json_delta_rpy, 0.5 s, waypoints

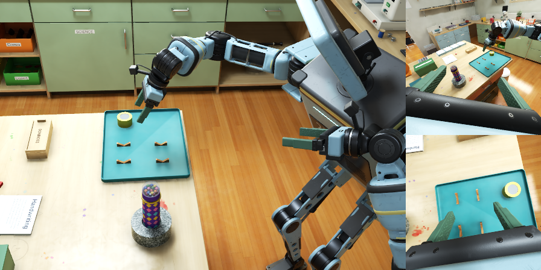R 600 -452 173, 42 -17 -89, -36 -93 2, 83. L 432 95 409, 47 -82 -32, -86 -36 -35, 110. Camera 1092 644 1091, -44 -63 -65, -85 52 6

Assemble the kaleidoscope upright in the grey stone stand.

{"right": {"position": {"x": -11.0, "y": -150.9, "z": -76.1}, "rotation": {"roll": -0.1, "pitch": -0.9, "yaw": -14.5}}, "left": {"position": {"x": 0.1, "y": 0.0, "z": 0.0}}}
